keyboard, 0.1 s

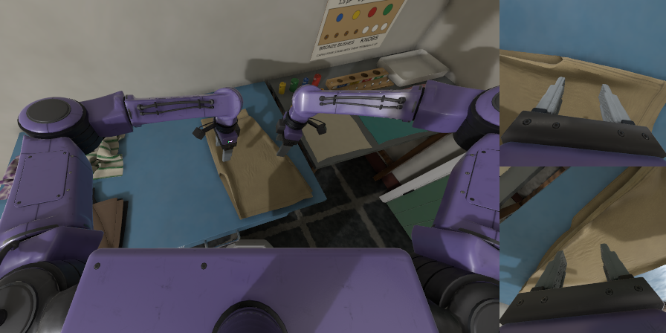R 114 553 381, -20 98 -2, -4 -3 -100, 60. L -96 552 360, -18 98 -7, -39 -1 92, 61. Base. Head 0 62. Camera 1433, 0 88 47, 100 0 0

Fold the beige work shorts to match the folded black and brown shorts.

R> a2 f3 w2 q3 L> d3 f3 s5 e1
